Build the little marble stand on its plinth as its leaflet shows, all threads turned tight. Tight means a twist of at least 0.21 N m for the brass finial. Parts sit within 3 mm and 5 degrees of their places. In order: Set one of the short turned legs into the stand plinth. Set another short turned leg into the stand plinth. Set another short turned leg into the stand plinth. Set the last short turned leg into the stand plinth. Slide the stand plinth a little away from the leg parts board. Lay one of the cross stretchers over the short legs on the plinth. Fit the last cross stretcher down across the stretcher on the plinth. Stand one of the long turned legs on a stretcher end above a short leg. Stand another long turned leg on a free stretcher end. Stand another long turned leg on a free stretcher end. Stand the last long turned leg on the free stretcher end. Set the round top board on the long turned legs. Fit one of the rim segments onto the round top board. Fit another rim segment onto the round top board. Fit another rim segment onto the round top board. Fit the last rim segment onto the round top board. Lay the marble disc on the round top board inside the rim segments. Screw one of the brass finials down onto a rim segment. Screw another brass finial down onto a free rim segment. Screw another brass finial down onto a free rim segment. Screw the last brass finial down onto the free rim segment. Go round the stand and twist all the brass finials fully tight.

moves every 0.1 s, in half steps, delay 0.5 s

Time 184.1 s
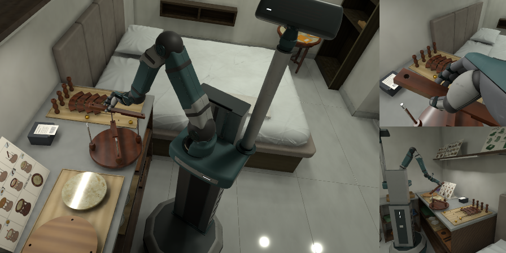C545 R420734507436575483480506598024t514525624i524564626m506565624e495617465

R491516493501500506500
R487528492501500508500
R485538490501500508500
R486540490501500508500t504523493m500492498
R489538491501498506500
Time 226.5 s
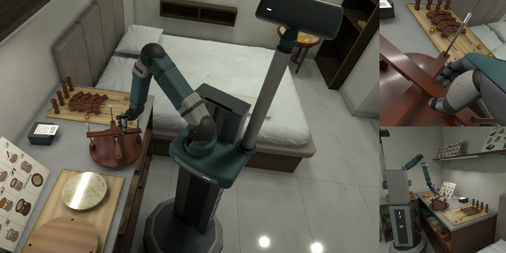C545 R436779510483595472460520590033t515522625i524571626m507570625e479640484

Rt500504500i500494500m499495500
R500500500
Rt500504500i500496500m500495500
Rt500506499i499495499m500497499
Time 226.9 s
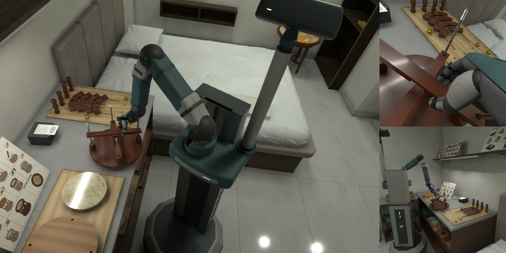C545 R436780510478594473463517591032t515523624i524570626m507570625e479641484

Rt501517495i498490497m500493497
Rt502527491i498485495m499488495
Rt503529489i498484494m499487494
Rt503529489i498483494m499486494
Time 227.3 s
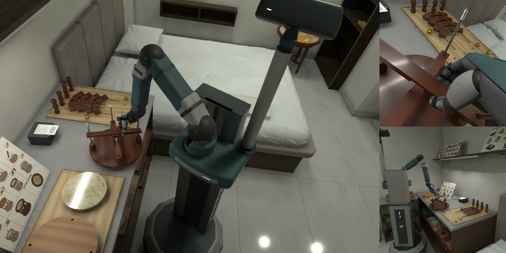C545 R436780510478594473463517591026t515526624i524567626m506567626e479641484

R500500500502500502500
R502500498507500509500
R504500497514498516500
R503500495519496520500
R503500495521496521500
R503500495523494521500
R503500495523494519500t500529489m500487495
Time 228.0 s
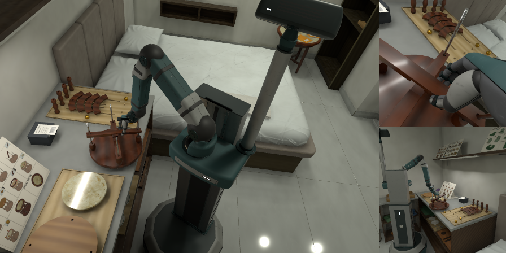C545 R436780510474594477462513592024t516527624i524566626m506566625e478642484

R501498496523492517500
R501498496522492515500
R501498496522492513500
R501500494522492511500
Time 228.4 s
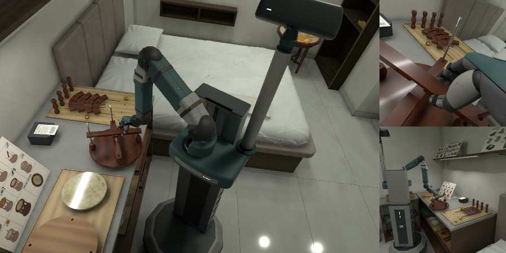C545 R436780510463592488459495591024t518527624i524567626m506565625e476646486

R499500494522492511500t497529489i498481494m499488495
R499500494522494511500
hold
R499500496506498503500t495528490
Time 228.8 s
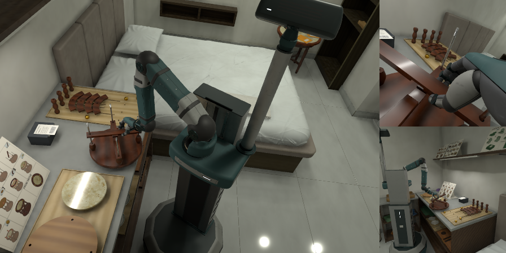C545 R436780510454589501456477587024t519527624i524567626m506565625e474653488

R498498498
hold
R498498498500500500500
R498496498494500497500t494528489m500489495
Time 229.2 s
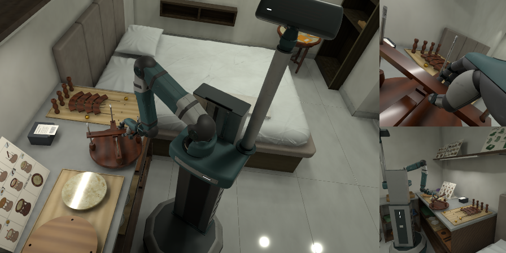C545 R436780510449585510455464582024t520528624i524569626m506564625e471659489

R498496500489502493500
R498494500487504494500
R498492500485504492500t494528490
R498492500485504492500
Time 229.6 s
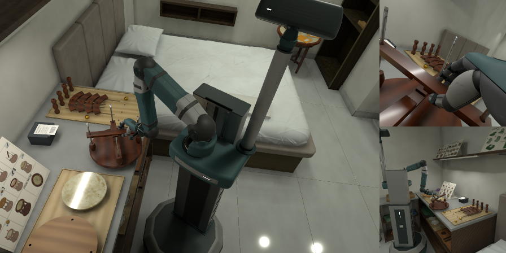C545 R436780510449585509455464582024t519528624i524569626m506564625e471659489

R498494500485504490500
R498496498485504490500
R498494498487504492500
R498492498
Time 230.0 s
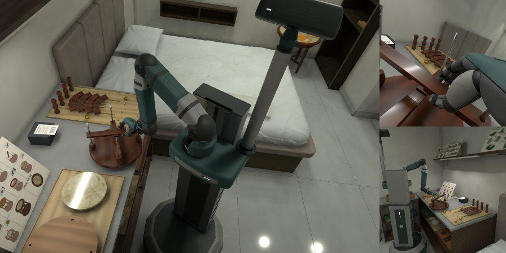C545 R436779510454589501456476587024t517527624i524567626m506564625e473653488

R500494498t496530489i498483495m500489496
R499494496
R499494496
R499492496
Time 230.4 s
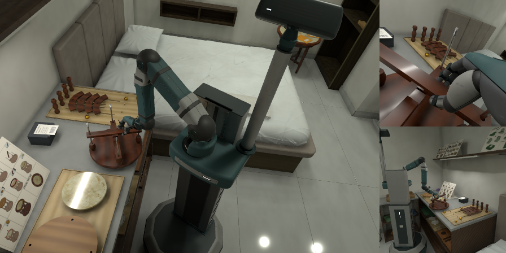C545 R436778510459591493459488590024t515526624i524566626m506564625e476647486

R497494496
R497496496
hold
hold
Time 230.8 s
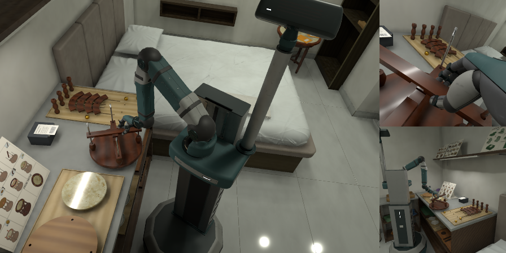C545 R436777510459591493459488590024t515526624i524566626m506565625e477646486

hold
R499500496498498498500
R499502496497498494500
R497506496495498495500
R497508496495498495500
R499510496495498495500
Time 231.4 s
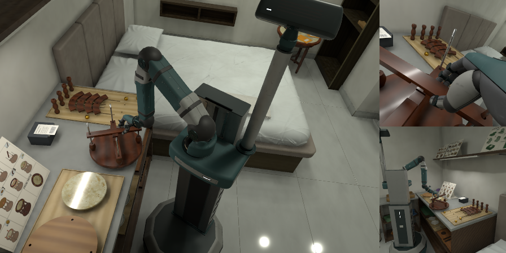C545 R436776510459591493459488590024t515526624i524566626m506564625e477645486

R499510496495498495500
R500500500500500500500
R500494498500500500500
R499494496500498500500
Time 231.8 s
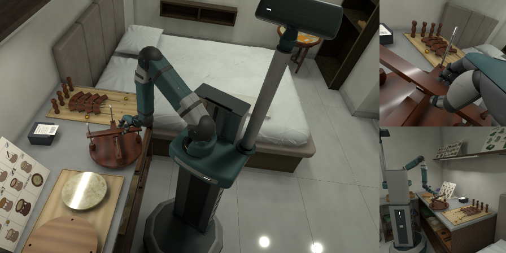C545 R436777510462592490458492591024t515526624i525566626m506565625e477645485

R499498496
Rt498530489i497483494m500489496
hold
hold
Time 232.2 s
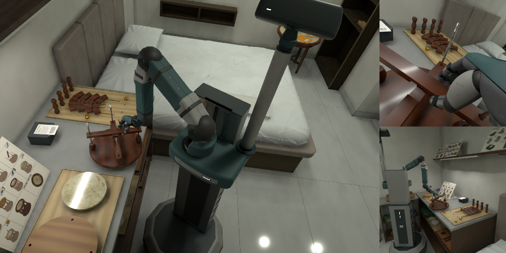C545 R436778510463592489459494591024t515526624i525566626m506565625e477645486

R497498496500498498500
R495498495
R495498495500498500500
R495500495
R495504497
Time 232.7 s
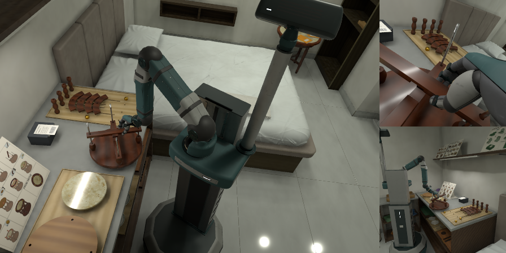C545 R436778510463592489459494591024t515526624i524566626m507565625e477644485

R497508496
R497508496
R497508496
R497510496
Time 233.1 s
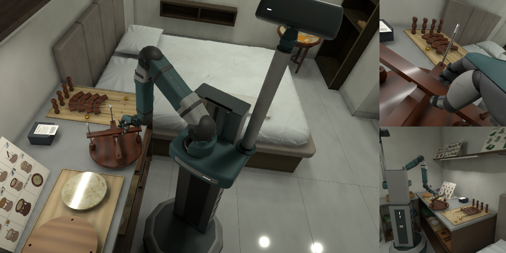C545 R436778510464592489458495591024t515526624i524566626m507565625e477644485

R497510496
R497510496
R497508496
R497506496
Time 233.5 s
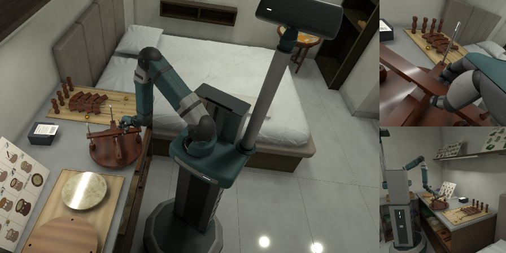C545 R436779510464592489458495591024t515526624i524566626m507565625e476646486

hold
hold
hold
hold
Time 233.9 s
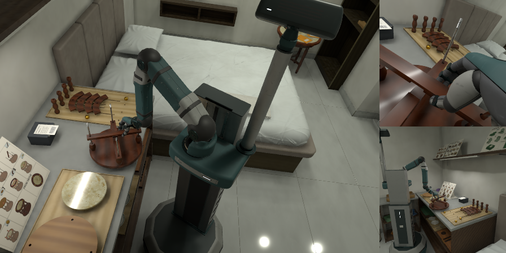C545 R436781510464592489458495591024t515526624i524566626m507565625e476648486

R495500495
R495500493t499530489m499490496
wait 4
R495506495
R497510494
R497512494
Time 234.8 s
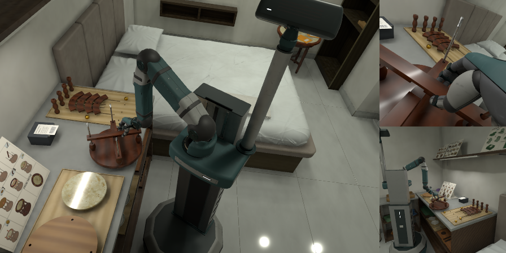C545 R436782510464592488458495591024t515526624i524566626m506565625e475648486

R495510497
R495510497
R497512496
R497512494
R497512494
R497510496
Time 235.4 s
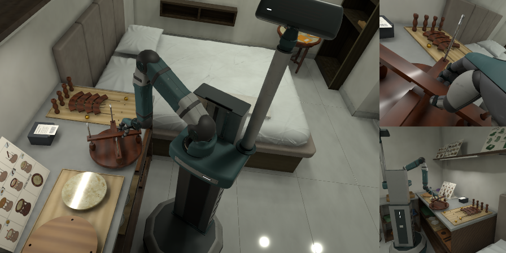C545 R436784509464592488458495591024t515526624i524566626m506565625e474650487

R497512496
R495512497
R495510497
R495510497
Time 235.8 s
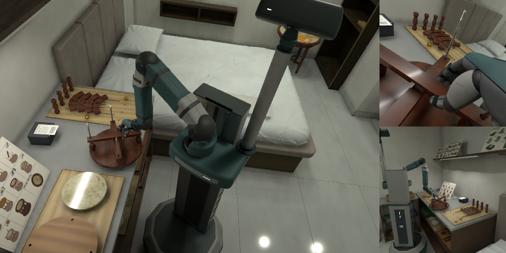C545 R436786510464592488458495591024t515526624i524566626m506565625e474652488

R497512496
R497512494
R497512494
R497514494
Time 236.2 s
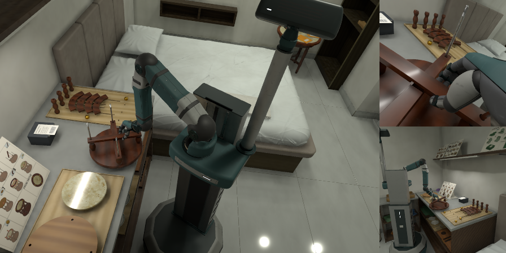C545 R436788510464592488458495591024t515526624i524566626m506565625e473655489

R498500498
hold
R497500496t500530488
hold
